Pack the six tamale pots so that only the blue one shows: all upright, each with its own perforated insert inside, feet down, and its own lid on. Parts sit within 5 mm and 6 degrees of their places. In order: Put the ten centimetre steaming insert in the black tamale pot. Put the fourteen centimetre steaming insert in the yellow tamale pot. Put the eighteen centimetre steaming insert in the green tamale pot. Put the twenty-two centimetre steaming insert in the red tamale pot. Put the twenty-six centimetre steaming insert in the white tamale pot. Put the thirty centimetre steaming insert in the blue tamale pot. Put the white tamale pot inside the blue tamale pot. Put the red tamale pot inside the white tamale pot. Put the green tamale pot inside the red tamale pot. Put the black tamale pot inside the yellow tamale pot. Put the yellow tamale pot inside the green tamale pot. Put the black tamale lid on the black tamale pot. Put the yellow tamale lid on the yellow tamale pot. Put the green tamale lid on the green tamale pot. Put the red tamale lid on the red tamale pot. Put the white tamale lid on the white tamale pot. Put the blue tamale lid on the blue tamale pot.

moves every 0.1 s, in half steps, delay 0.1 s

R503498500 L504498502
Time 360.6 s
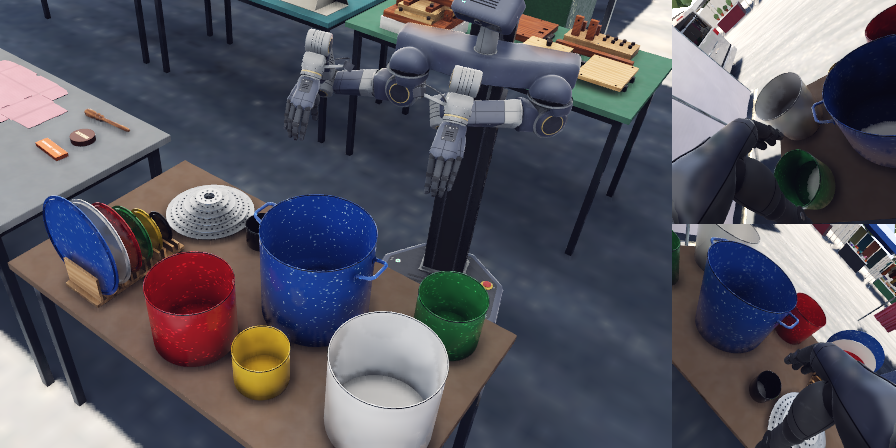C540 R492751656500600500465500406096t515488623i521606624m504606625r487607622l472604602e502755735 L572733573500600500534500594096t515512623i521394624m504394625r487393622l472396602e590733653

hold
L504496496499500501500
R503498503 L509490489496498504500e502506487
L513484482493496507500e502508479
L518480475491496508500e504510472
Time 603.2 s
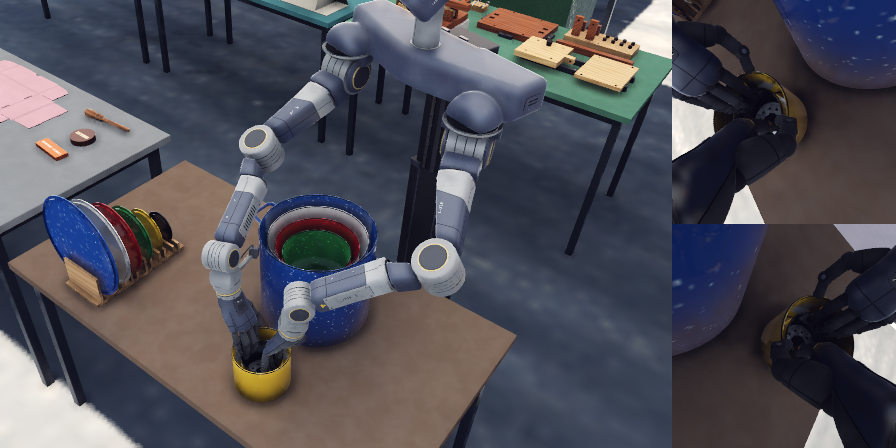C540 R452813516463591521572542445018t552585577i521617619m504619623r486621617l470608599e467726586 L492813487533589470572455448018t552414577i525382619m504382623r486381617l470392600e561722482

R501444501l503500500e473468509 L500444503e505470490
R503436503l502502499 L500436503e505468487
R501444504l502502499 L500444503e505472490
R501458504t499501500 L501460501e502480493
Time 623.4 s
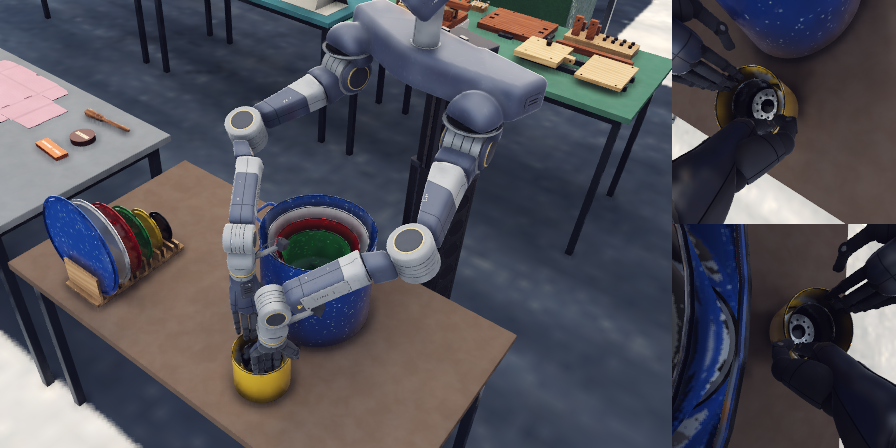C540 R460805529479585549534553422025t551587577i521626613m504626620r487627613l470609599e456719595 L485804471521584450532446422023t550413576i522375614m504375621r486376615l470392599e549716484

R488502522 L515496472t499501500
R488496522 L515488472m500514505
R488488522 L514482474t499500499
R488480522 L514474474t499500499
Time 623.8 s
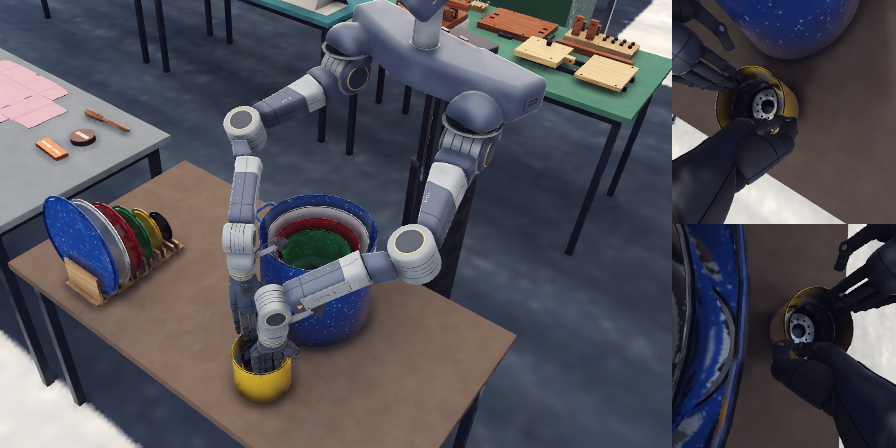C540 R460804529479584549534554423026t551587577i521627613m504628619r487628612l470609599e456718595 L485803471521584450532446422024t549414576i522375614m504376621r486377615l470392599e550716484

R488476522 L514470474t499500499
R488478525 L515470475
R486480524 L514474474
L512484472t502500501
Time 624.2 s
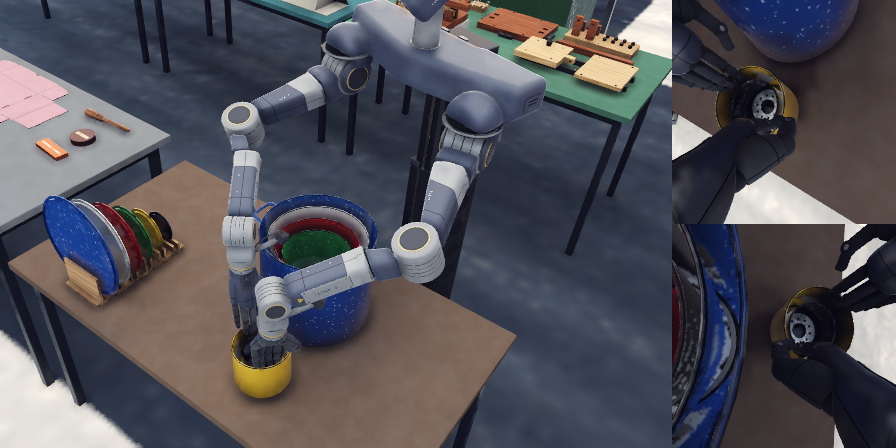C540 R460799529478584549534554423026t551586577i521628612m504628619r487628612l470609599e454716596 L485798471521584450532446422023t548414575i522375614m504376621r486377615l470392599e551713483

R488498522 Lt502500502m499514505
Lt502500502
R488502522
R488500522 L515494475
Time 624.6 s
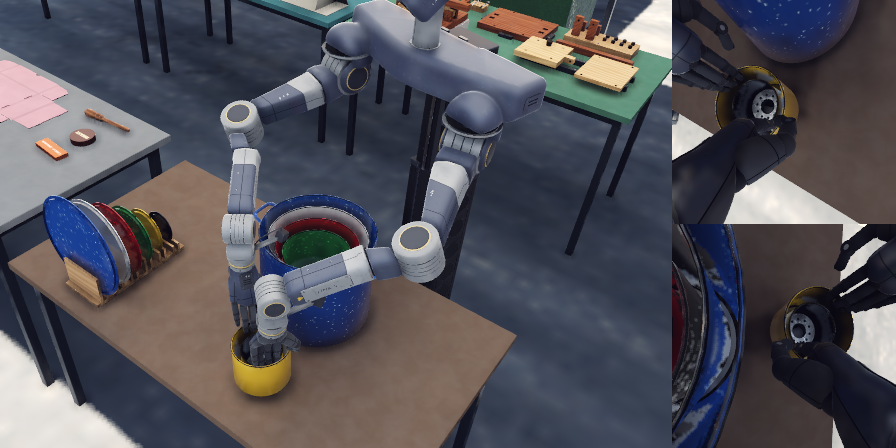C540 R460797529479584549534554423026t551586577i521628612m504628619r487628612l470609599e454715596 L485797471521584450532446422023t550414577i522375614m504376621r486377615l470392599e551712482

R488480522510502505500 L515478475492496497500
R489456521 L514456474493496498500m499514505
R489432521e486460502 L514432474e509458486
R488416522e484450504 L512412475e508446485
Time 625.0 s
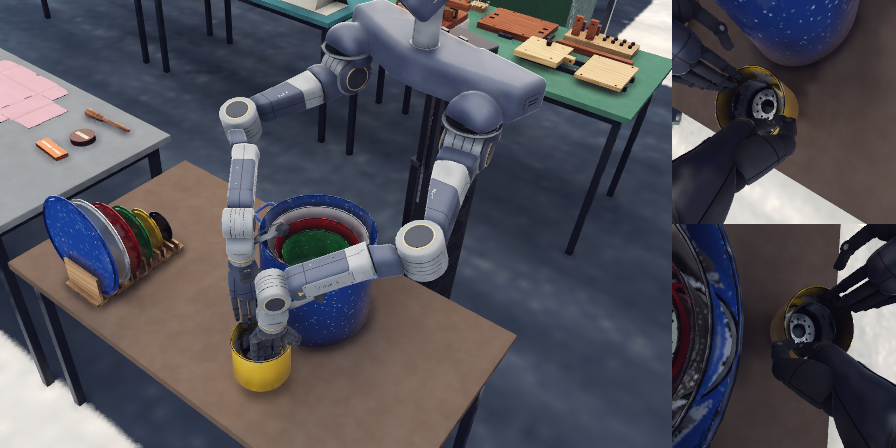C540 R460791529478584550534555423026t551587577i521628612m504628619r487628612l470609599e453713596 L485791471520585451532447422023t551414577i522375615m504376621r486377615l470392599e552710481

R488402522508502503500e484446507 L514396476e509442486
R488392522e487446507 L514388476e509442489
R489388521e491444505 L514386476e507440490
R489388521e494442503 L512386478e506440497
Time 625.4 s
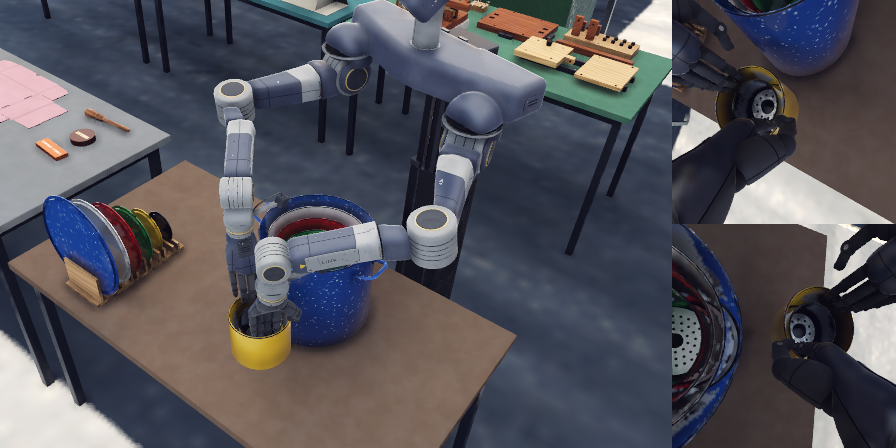C540 R459769529478584550534555423026t551587577i521628612m504628619r487628612l470609599e449702598 L485769470520585451532447422023t551414577i522375614m504376621r486377615l470392599e555699478

R489392527e496444504 L513390482e503440500
R489396532e495446513 L515394489m498514505
R487406548508500503500e492452524 L515402508490492495500
R485414566508498503500e487456539 L516410526490490495500
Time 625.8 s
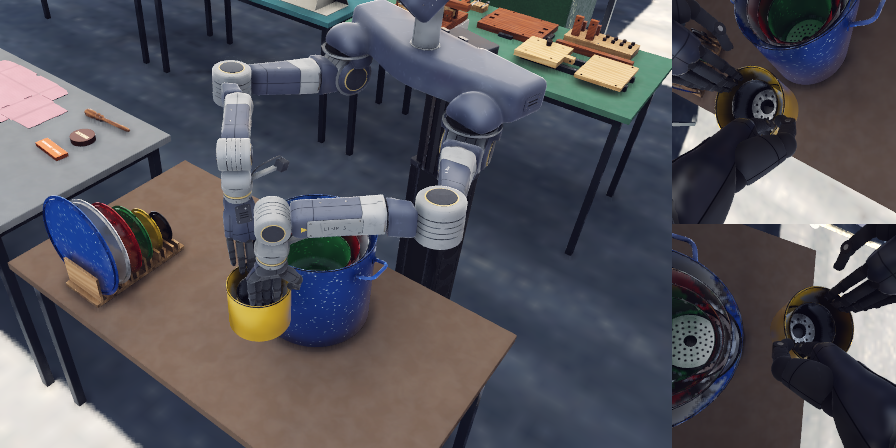C540 R459746531478584550534555423026t551587577i521628612m504628619r487628612l470609599e448690600 L485746472520585451532447422023t551414577i522375614m504376621r486377615l470392599e557686478

R486424584508496503500e484460556 L521424549490490495500m499514505
R488436599508494503500 L526434566492488497500
R494450607508494503500 L534448575493486496500m500514505
R501462612507494504500 L541462582492484494500
